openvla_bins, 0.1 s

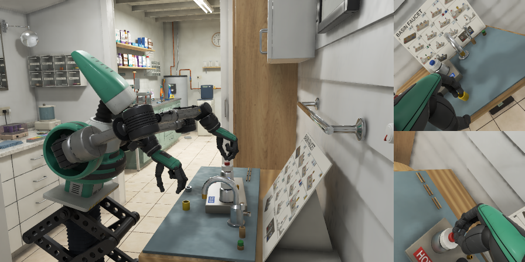R 121 108 1303, 3 99 16, 97 -6 23, 0, tips 15 45 121, 23 54 124, 6 53 123, -10 40 63, -21 39 57. L -91 201 1114, 5 99 16, -96 1 28, 44, tips 15 -17 124, 24 -76 125, 7 -76 125, -10 -40 66, -21 -39 60. Base. Camera 470, -2 -99 -17

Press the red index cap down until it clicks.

128 131 128 128 128 128 15 128 128 128 128 128 128 128 128 128 128 128 128 128 128 128 128 128 128 128 128 128 117 128 128 128 128 128 128 128 128 128 128 128 128 128 128 128 128 128 128
